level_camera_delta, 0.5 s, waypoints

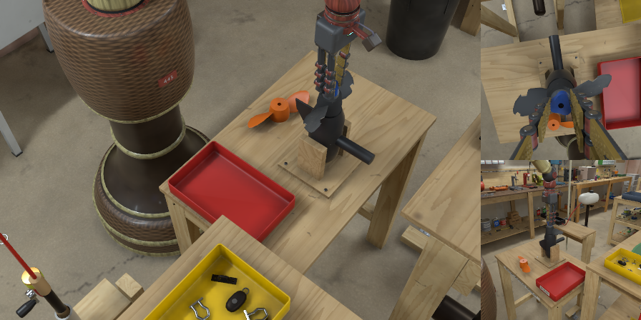R 162 868 831, 0 100 0, -73 0 -68, 31. Camera 1162, -3 81 59, 100 4 0

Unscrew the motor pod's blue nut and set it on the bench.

R500500502500495499512
